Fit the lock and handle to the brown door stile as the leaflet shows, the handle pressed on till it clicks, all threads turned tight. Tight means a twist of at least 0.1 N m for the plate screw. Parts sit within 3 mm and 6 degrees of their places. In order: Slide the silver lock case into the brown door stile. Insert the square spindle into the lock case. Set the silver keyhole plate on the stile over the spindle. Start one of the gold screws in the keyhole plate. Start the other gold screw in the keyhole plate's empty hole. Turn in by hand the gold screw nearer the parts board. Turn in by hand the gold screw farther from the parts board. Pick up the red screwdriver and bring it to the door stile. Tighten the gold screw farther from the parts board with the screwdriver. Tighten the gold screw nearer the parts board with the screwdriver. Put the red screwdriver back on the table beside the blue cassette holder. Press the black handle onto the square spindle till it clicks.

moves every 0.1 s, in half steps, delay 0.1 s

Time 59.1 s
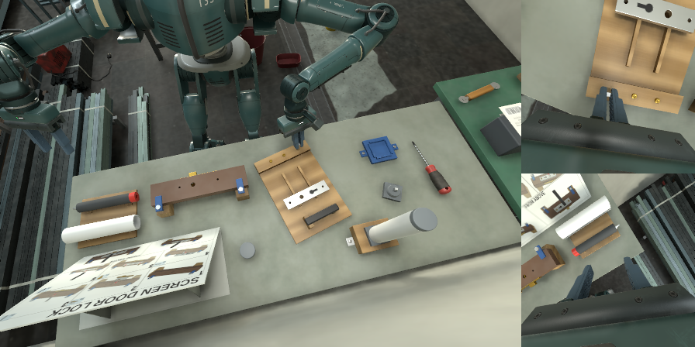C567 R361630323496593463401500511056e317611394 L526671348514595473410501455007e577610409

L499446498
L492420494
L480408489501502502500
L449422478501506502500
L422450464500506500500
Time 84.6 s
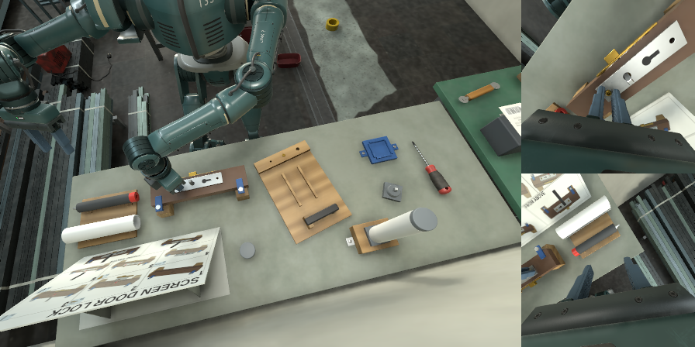C567 R361630323496593463401500511056e317612394 L432662309500600500574500433022e493605353

hold
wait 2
L503474500500486500504
L510448502500468500500
L535444512500438500500
L562460523500410500500
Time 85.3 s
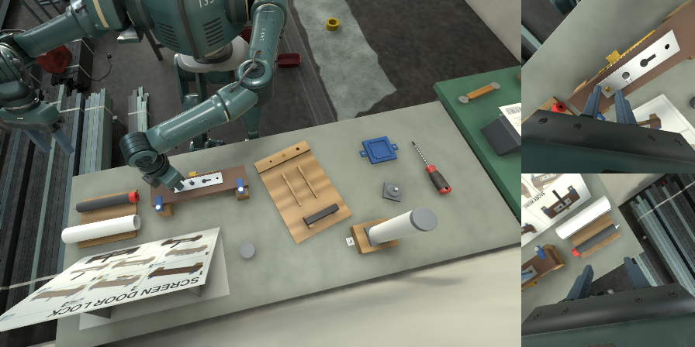C567 R361630323496593462401500511056e317611394 L433655310500600500585500447026e497600352

L576484527500394500500
L577502528500390500500
L573512530502392499500e583514510
L570512529502392499500
L568512526502390499500
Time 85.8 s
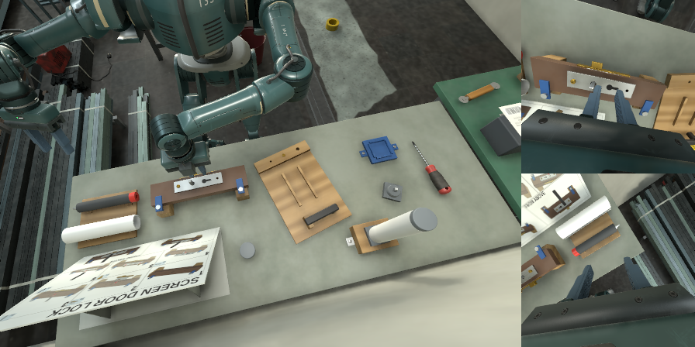C567 R361630323496593462401500511056e317611394 L451652317500600500595500531026e517600353

L565510526502390499500
L563510525500392500500
L563510525500392500500
L563510525502390499500
L563510525502392499500
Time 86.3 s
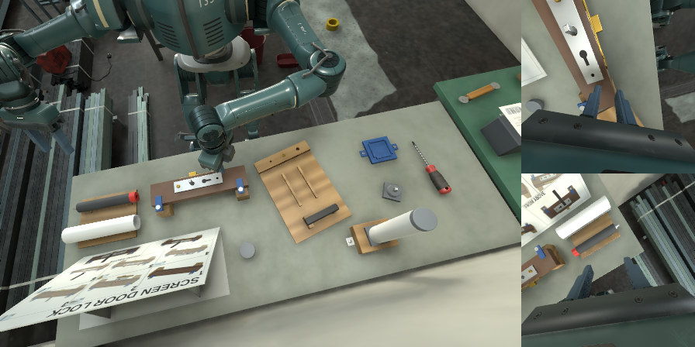C567 R361630323496593462401500511056e317611394 L471656325499600500513500599026e539603361

L563512525502392499500
L563510525502392499500
L565510526500390500500
L568510526500390500500e555500545
L570512529502392499500e557496551
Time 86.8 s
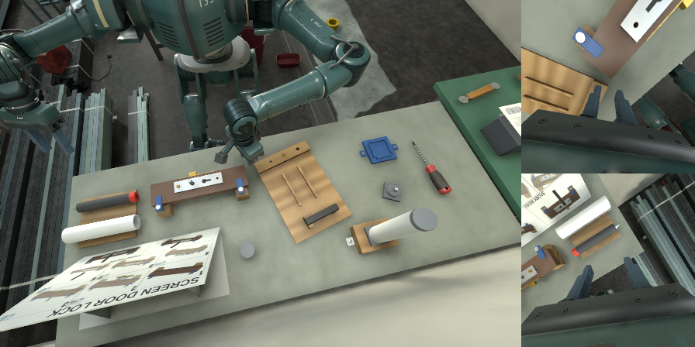C567 R361630323496593463401500511056e317611394 L488658332499600500422499563026e554605372

L573512530502394499500
L577512531502394499500
L579512530502402499500
L568512526502422499500
L552508521502444499500
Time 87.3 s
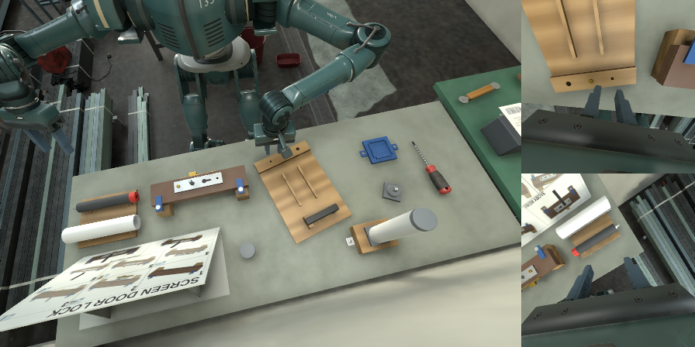C567 R361630323496593462401500511056e317612394 L509662340499600500404499473026e568605388

L532504512500468500500
hold
hold
hold
hold
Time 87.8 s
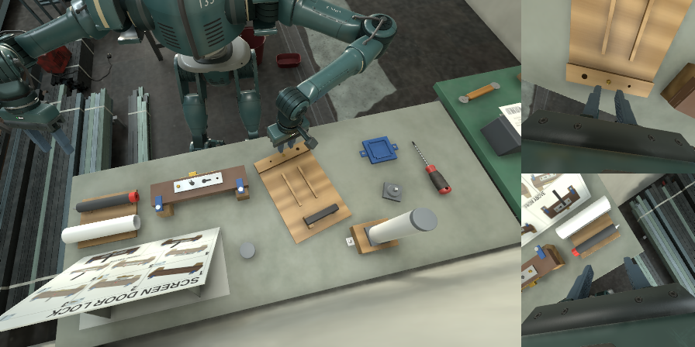C567 R361630323496593463401500511056e317612394 L514663342499600500411499454026e570606392

L499520498
L499538498502500499500
L498548501
L498548501
L500540500500502500500
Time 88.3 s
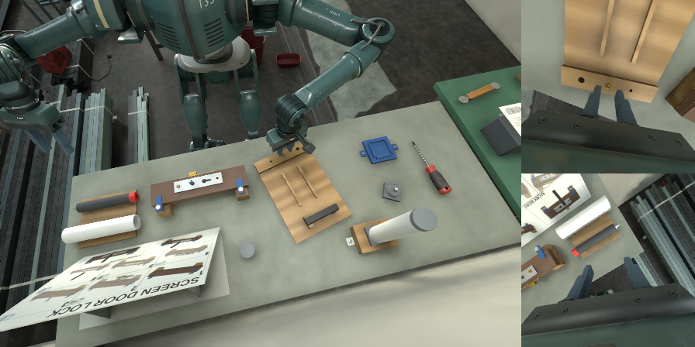C567 R361630323496593463401500511056e317612394 L514671342499600501411500455026e570609391

L500526500
L500512500
hold
hold
L500502500500500500474
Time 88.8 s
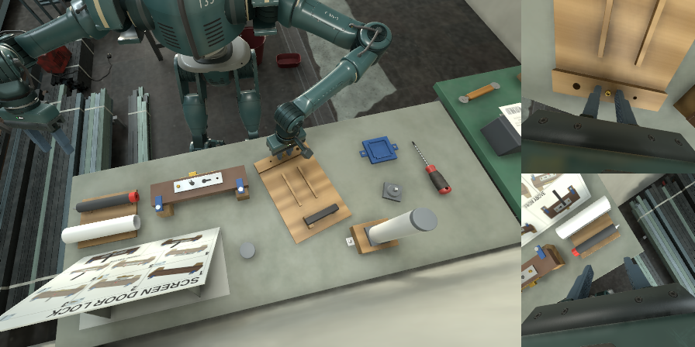C567 R361630323496593462401500511056e317612394 L514675342499600501411500455026e569610391

hold
hold
hold
hold
hold
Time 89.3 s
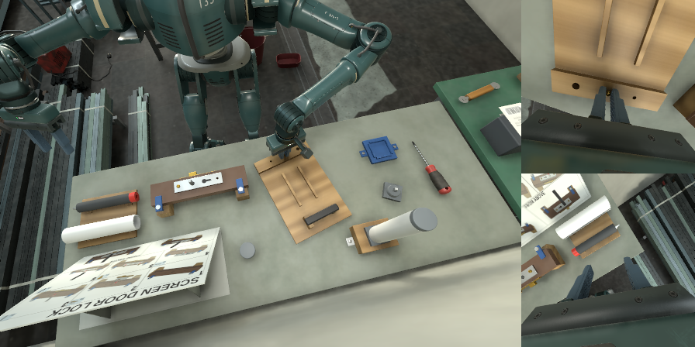C567 R361630323496593462401500511056e317612394 L514675342499600501411500455010e569610391

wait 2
L500476500e503482500
L499446498502496499500
L482422489500484500500
L460416479500470500500
L433432465499458498500
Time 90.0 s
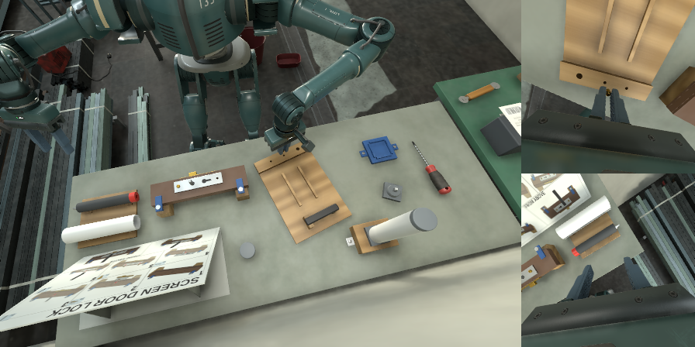C567 R361630323496593462401500511056e317612394 L510661340499600501416500445010e568605387

L412454457499452498500
L400474451500448500500
L399486450500444500500
L397494451498444501500
L397498451498446501500
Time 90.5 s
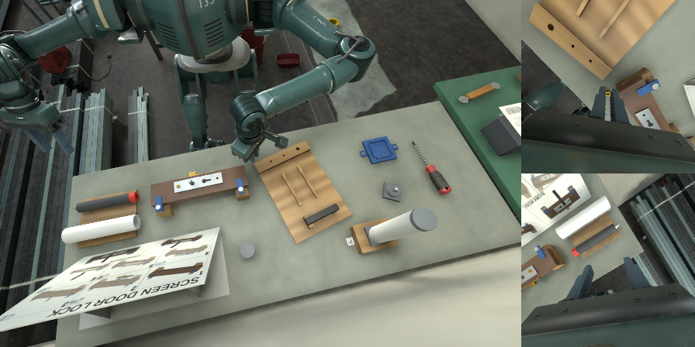C567 R361630323496593463401500511056e317612394 L484653327500600501452500412010e548603366

L401506453498450501500
L408510455499458498500
L427516465499470498500
L448518473498480501500
L474512485498490501500
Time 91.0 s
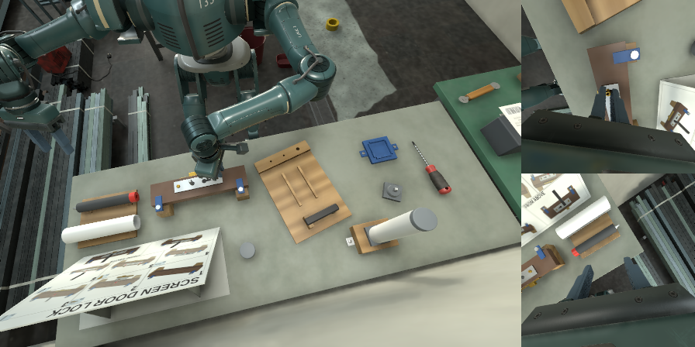C567 R361630323496593462401500511056e317612394 L462656316500600500485500401010e526604356

hold
hold
hold
L500500500
hold
L500502500500492500500
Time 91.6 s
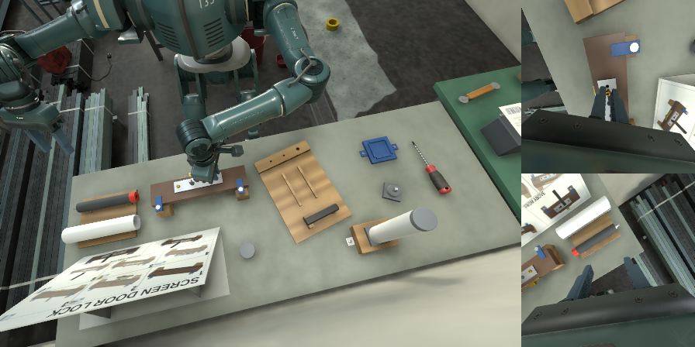C567 R361630323496593463401500511056e317612394 L461657316500600500486500401010e525604355

L501508502500480500500
L501512502500474500500
L501512502498470501500
L501510502498470501500
L500510500500474500500e500498500
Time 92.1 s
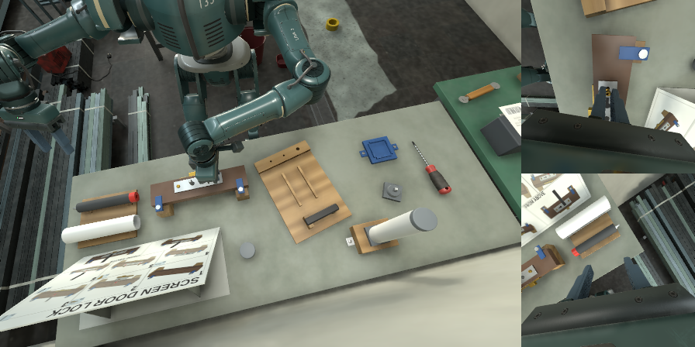C567 R361630323496593463401500511056e317612394 L461659316499600499507499400010e526605356

L500510500502480499500
L500508500500490500500
L500510500
L500510500
L500508500
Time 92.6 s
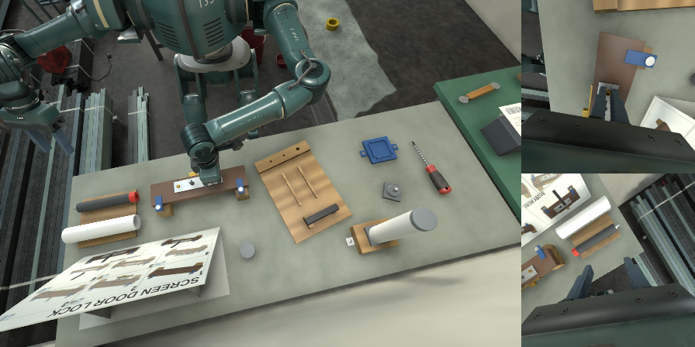C567 R361630323496593463401500511056e317612394 L461661316499600499519500402010e526606356

L498506501
hold
L500500500
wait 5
L498502501500548500500
L500502500500596500500
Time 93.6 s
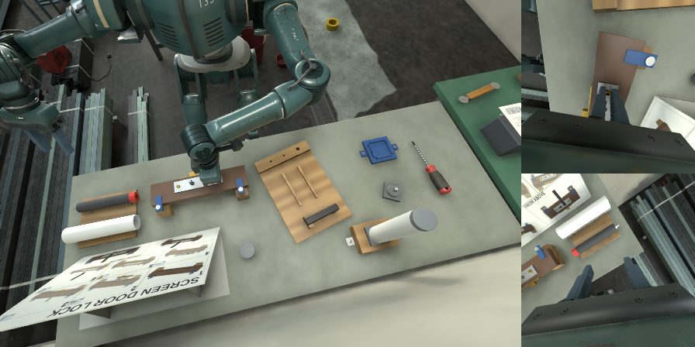C567 R361630323496593463401500511056e317612394 L461662316499600499514500401009e526606356

L499504498501616502500
L497504500501616502500
L497504500500618500500
L498506501500618500500
L498506501500618500500
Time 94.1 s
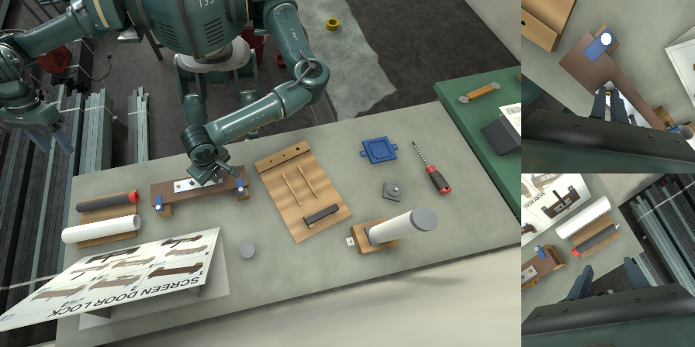C567 R361630323496593462401500511056e317612394 L461662316499600500420500440010e525606356

L498506501501618502500
L498504501501618502500
L498504501501618502500
L498504501500618500500
L498504501500618500500
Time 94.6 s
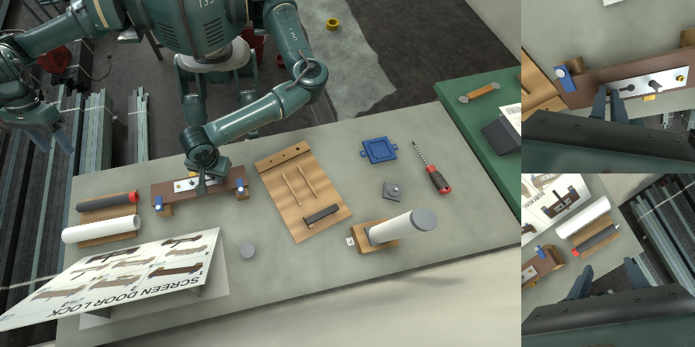C567 R361630323496593463401500511056e317612394 L461662316500600501410499543009e524605355

L498504501501618502500
L498504501501618502500
L498504501501618502500
L500504503500618500500
L500504503500618500500
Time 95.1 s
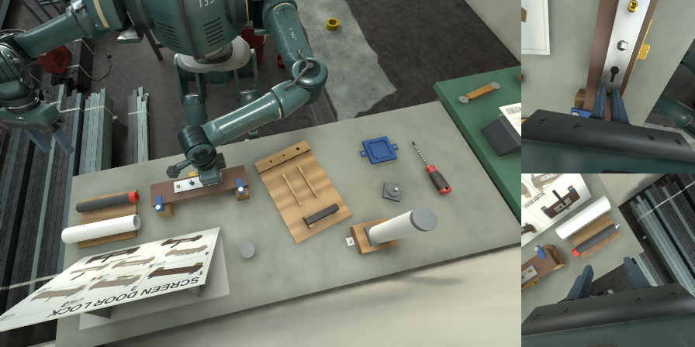C567 R361630323496593462401500511056e317612394 L461662316501600501498499600009e524605355

L500504503501618502500
L500504503501618502500
L500504503501618502500
L501504502501618502500
L501504502500616500500
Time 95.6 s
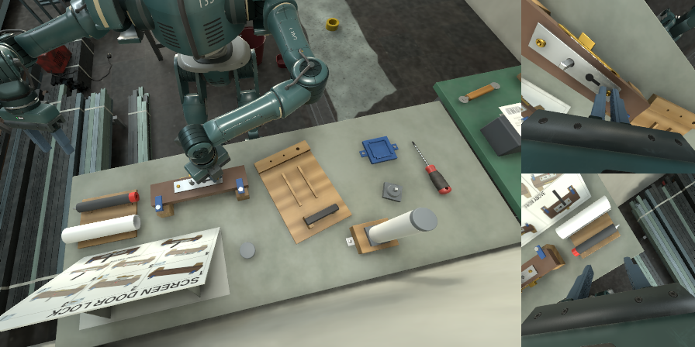C567 R361630323496593462401500511056e317612394 L461662316500600500588500548009e525605355

L500504500500618500500
L500504500500618500500
L500504500501618502500
L500504500501610502500
L500504500500570500500
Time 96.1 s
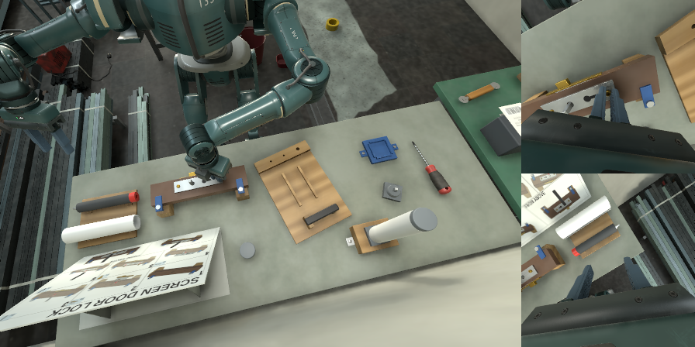C567 R361630323496593462401500511056e317612394 L461662316500600499588500453009e525605356

L498504501500524500500
hold
hold
L500500500
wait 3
L500500500500500500510
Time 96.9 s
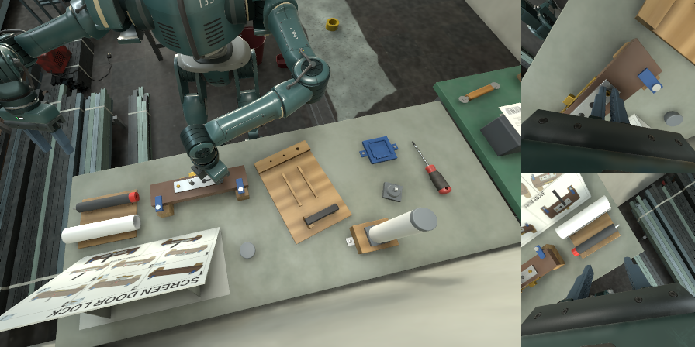C567 R361630323496593463401500511056e317612394 L461662316499600500570500428009e525604356

L498502501500500500509
hold
L500502500
L500502500500482500500
L500500500500436500500
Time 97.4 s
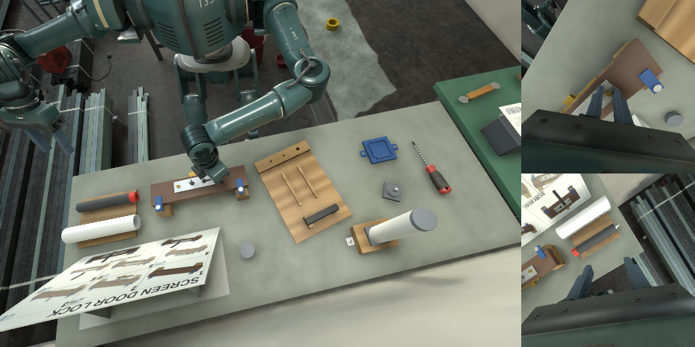C567 R361630323496593462401500511056e317612394 L461662316499600500573500432018e525605356

L500500500500398500500
L500500500500386500500
L499500498500384500500
L497500500500384497500
L498500501502384499500
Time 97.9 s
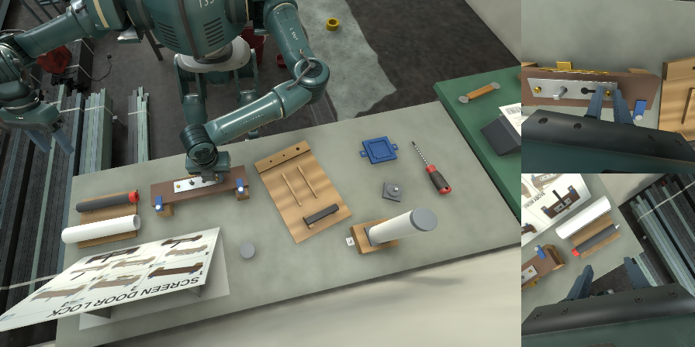C567 R361630323496593462401500511056e317612394 L461662316500600500596500527018e525605355

L500500500500382500500
L502502499500382500500
L500502500499382498500
L499500498499382498500
L499500498500384500500
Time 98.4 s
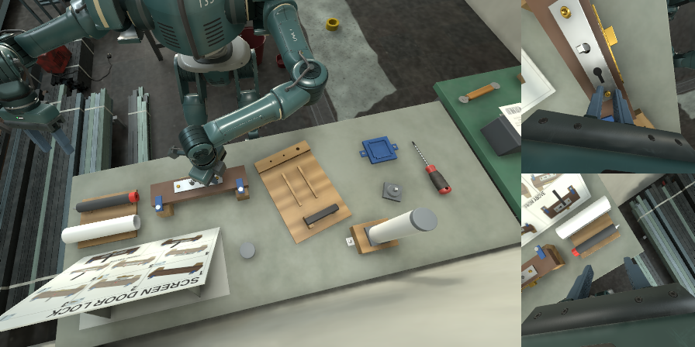C567 R361630323496593463401500511056e317612394 L461662316501600500520500598018e524606355

L500500500500384500500
L500500500500384500500
L500500500500382500500
L502500499500382500500
L502500499502382499500e500498500
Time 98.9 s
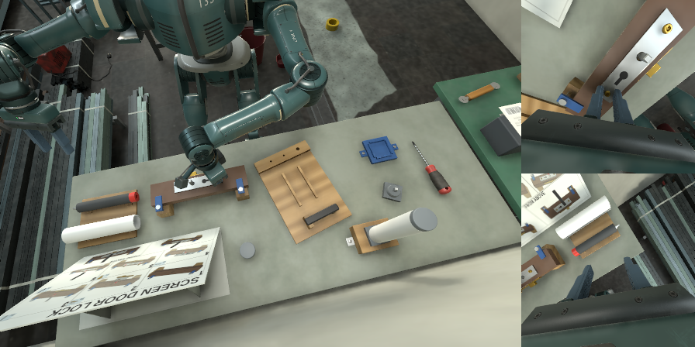C567 R361630323496593463401500511056e317612394 L461662316500600501422499562018e525607356

L500500500502384499500
L500500500499384498500
L500500500499382498500
L501500502500382500500
L501500502500382500500
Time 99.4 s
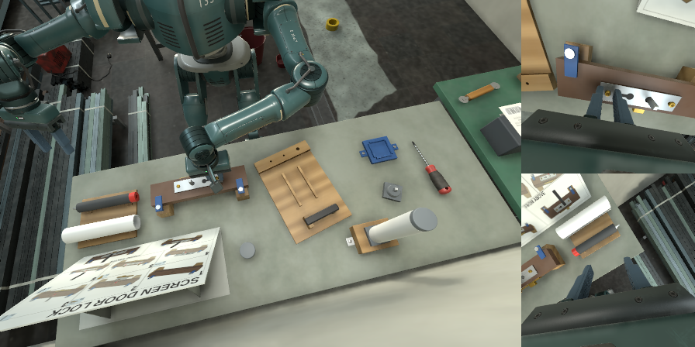C567 R361630323496593462401500511056e317612394 L461662316499600501409499459018e525608356

L500500500500382500500
L500500500502382499500
L500500500502384499500
L500500500500384500500
L500500500500400500500e503494500
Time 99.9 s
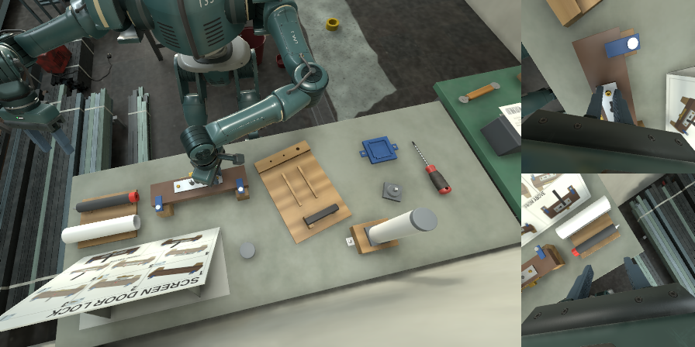C567 R361630323496593463401500511056e317612394 L461662316499600500494500400018e525609356

L501500502500446500500
L500500500
L500500500500498500500
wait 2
L500500500500502500481
L502500499499502498500
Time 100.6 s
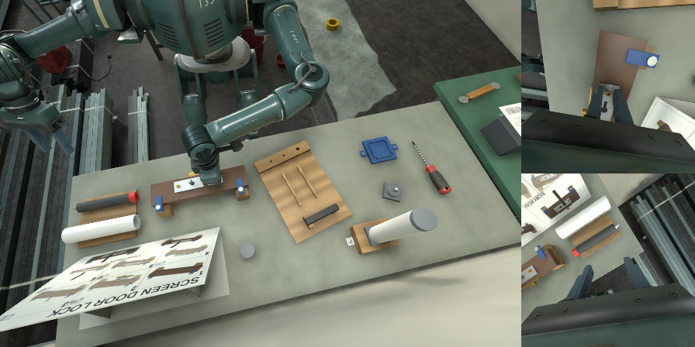C567 R361630323496593462401500511056e317612394 L461662316499600500519500402018e526608356

hold
L500500500500510500500
L500500500500550500500
L500500500500592500500
L500500500502612499500
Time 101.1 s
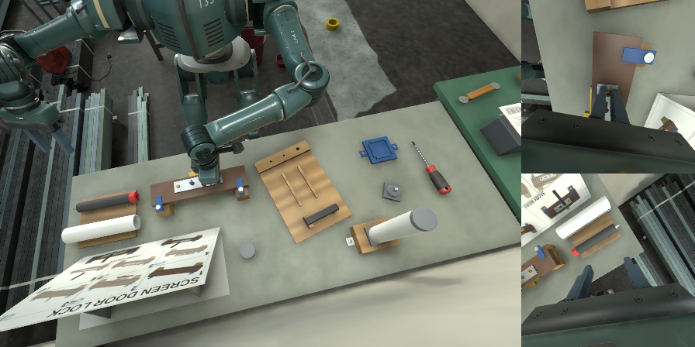C567 R361630323496593463401500511056e317612394 L461662316499600499493499400010e526608356

L500500500500618500500
L500500500500618500500
L500500500500618500500
L500500500500618500500
L500500500502616499500
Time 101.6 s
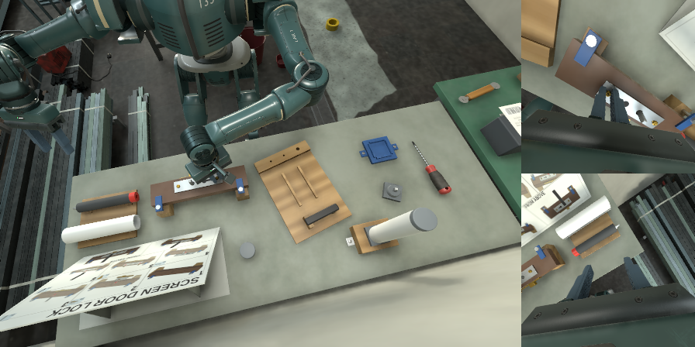C567 R361630323496593463401500511056e317612394 L461663316499600500408499460010e525607356

L500500500502618499500
L500500500501616502500
L500500500501616502500
L500500500500618500500
L500500500500618500500
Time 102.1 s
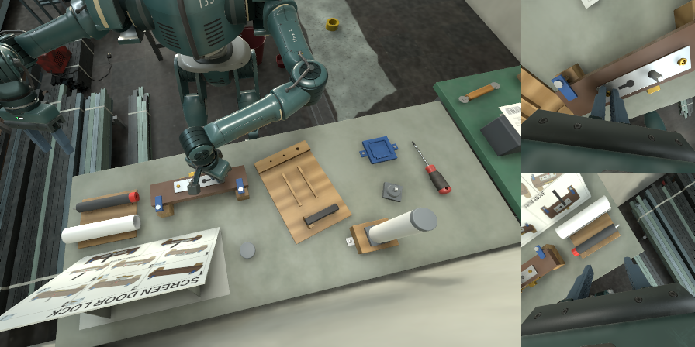C567 R361630323496593463401500511056e317612394 L461663316500600501422500563010e524606355

L500500500500618500500
L500500500500616500500
L500500500500618500500
L500500500500618500500
L500500500501618502500
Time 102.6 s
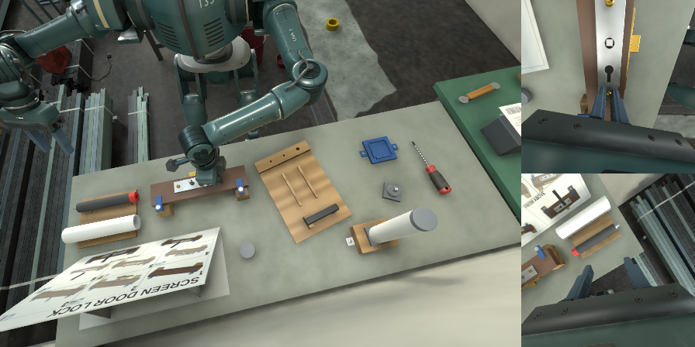C567 R361630323496593462401500511056e317612394 L461663316501600500521500598010e524606355

L500500500501616502500
L500500500500618500500
L500502500500618500500
L500502500500618500500
L500502500500618500500
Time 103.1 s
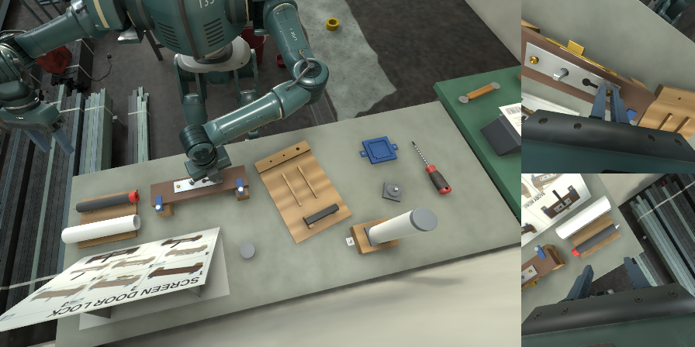C567 R361630323496593462401500511056e317612394 L461663316500600499597500526010e525605355

L500502500500618500500
L500502500500618500500
L500502500502610499500
L500502500500568500500
L500502500500524500500
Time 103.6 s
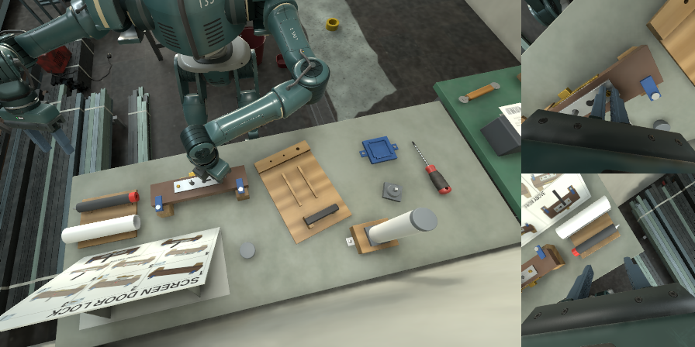C567 R361630323496593462401500511056e317612394 L461663316500600499572499430010e525605356

hold
hold
L500502500500500500510
L500500500500500500508
hold
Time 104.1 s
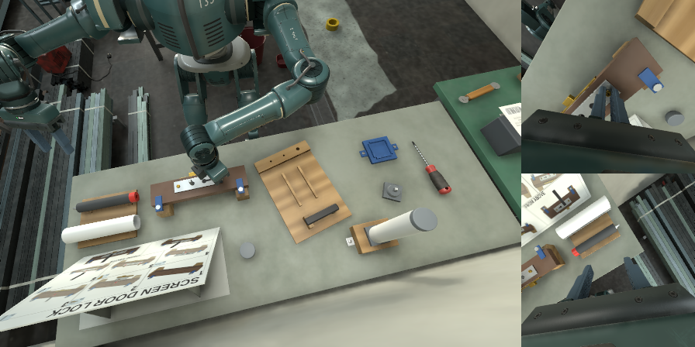C567 R361630323496593462401500511056e317612394 L461663316500600499568499427013e525605356

hold
L500502500500490500500
L498502501500450500500
L498500501500408500500
L499500498500386500500
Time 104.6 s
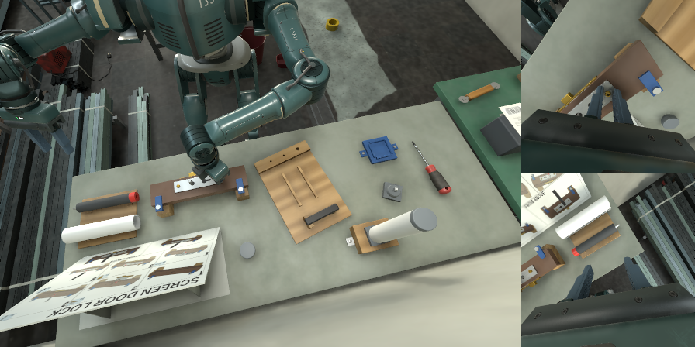C567 R361630323496593462401500511056e317612394 L461663316500600499584500446018e525605356

L499500498499382498500
L500500500499382498500
L500500500500382500500
L500500500498382501500
L500500500500382500500
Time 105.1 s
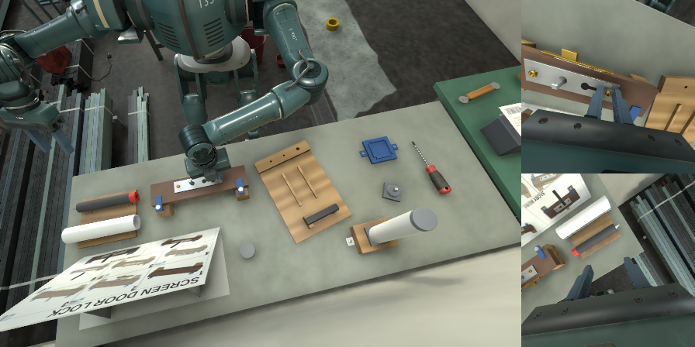C567 R361630323496593463401500511056e317612394 L461663316501600500586500550018e525606355

L500500500500382500500e496498498
L499502498500384500500
L499500498499384498500
L500500500500382500500
L500500500500382500500
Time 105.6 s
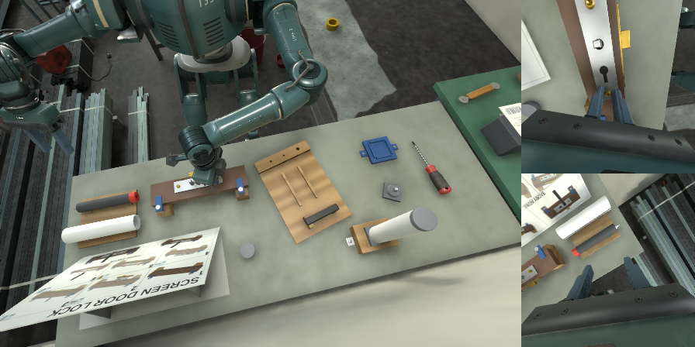C567 R361630323496593462401500511056e317611394 L461663316501600500495500600018e524606355

L500500500499382498500
L500500500499382498500
L500500500500384500500
L502500499500382500500
L502500499499382498500e504498502
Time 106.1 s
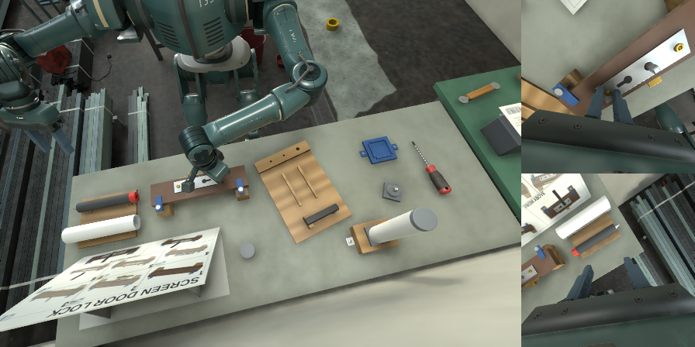C567 R361630323496593463401500511056e317611394 L461663316500600501409499541018e524607356

L500500500499384498500
L500500500500382500500
L500500500500382500500
L503500500500382500500
L501500502500384500500
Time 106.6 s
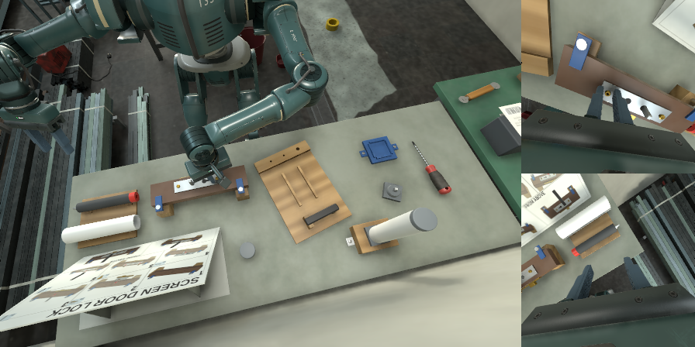C567 R361630323496593463401500511056e317611394 L461663316499600500416500446018e525608356

L500500500500382500500
L500500500499382498500
L500500500499390498500
L500500500500432500500
hold
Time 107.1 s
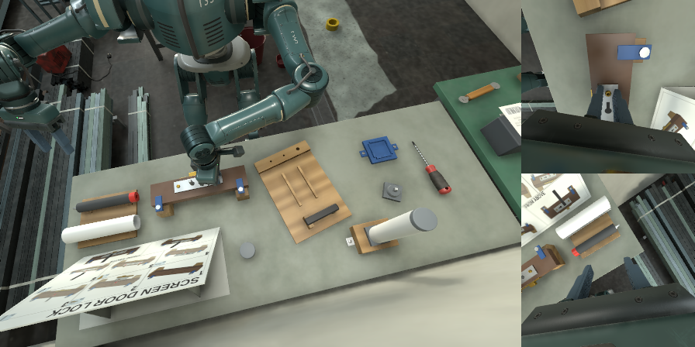C567 R361630323496593462401500511056e317612394 L461663316500600499514499401018e525609356

L500500500500496500500
hold
hold
L500500500500502500482
hold
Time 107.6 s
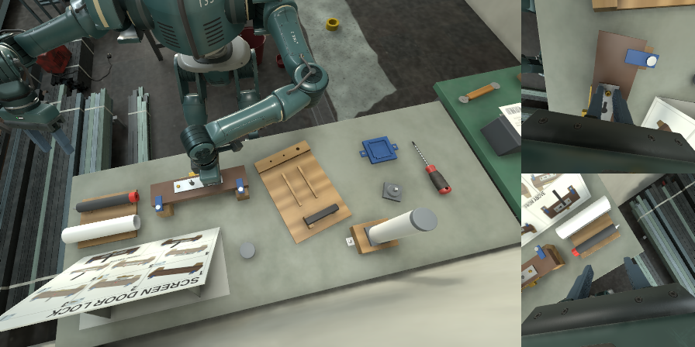C567 R361630323496593463401500511056e317612394 L461663316500600499518499402013e525609356

hold
L500500500501508502500
L500500500501548502500
L500500500500592500500
L500500500500612500500
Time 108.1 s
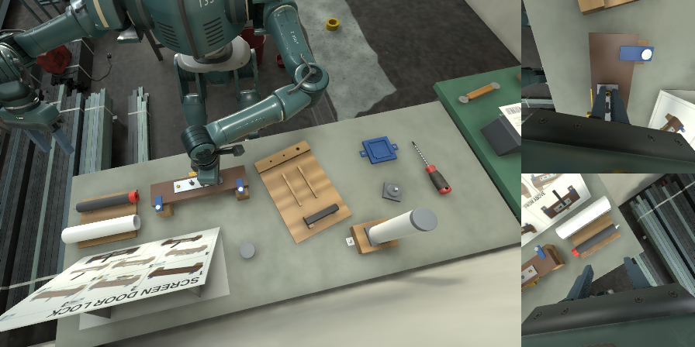C567 R361630323496593463401500511056e317612394 L461663316499600500483500401010e525609356

L500500500500616500500
L500500500500618500500
L500500500500618500500
L500500500500618500500
L500500500500616500500
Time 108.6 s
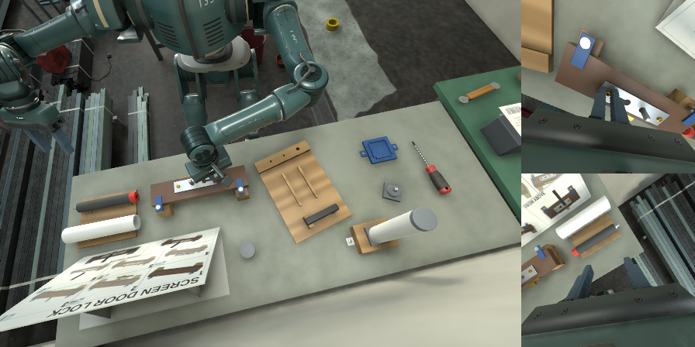C567 R361630323496593463401500511056e317612394 L461663316499600500408500460009e525608356

L500500500501618502500
L500500500501618502500
L500500500500618500500
L500500500500616500500
L500500500501618502500
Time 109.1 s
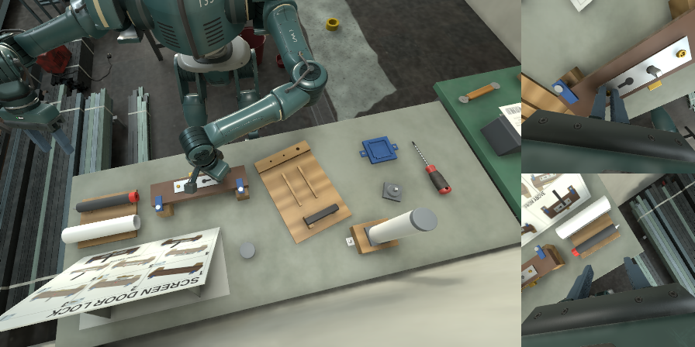C567 R361630323496593462401500511056e317611394 L461663316500600500429500571010e524607355

L498500501501620502500
L498500501501618502500
L498500501500618500500
L500500500500618500500
L500500500500618500500
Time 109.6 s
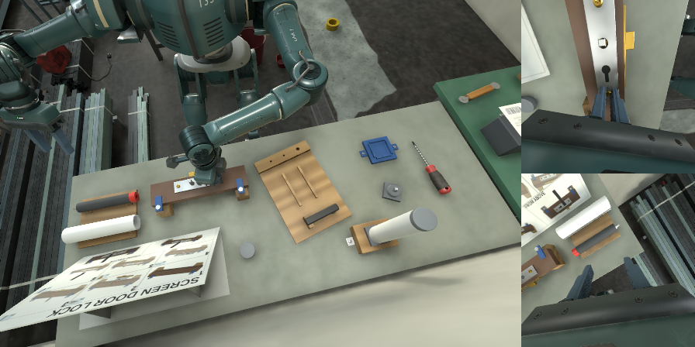C567 R361630323496593463401500511056e317612394 L461663316501600500531500595010e525606355

L500500500501618502500
L500500500500616500500
L500500500500618500500
L500500500500618500500
L500500500500618500500
